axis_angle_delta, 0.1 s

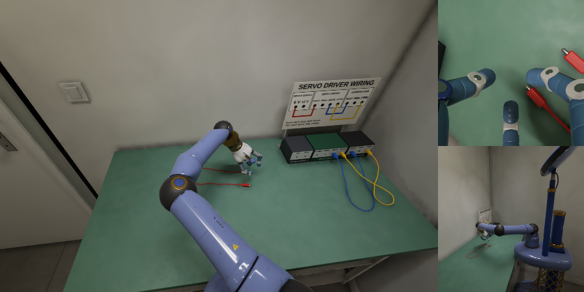R 596 -85 72, -5 -54 -84, 9 83 -55, 38, tips 0 -27 147, 23 13 147, -23 13 147. Base. Camera 23 141 750, 73 -9 -68, -12 -99 0

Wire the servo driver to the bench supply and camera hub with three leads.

position: 0.1 3.2 -1.3; rotation: -0.21 0.03 -0.98 7.2; gripper: 3.8; thumb: 0.0 0.0 0.0; index: 0.0 0.0 0.0; middle: 0.0 0.0 -0.1
base: 0.0 0.0 0.0
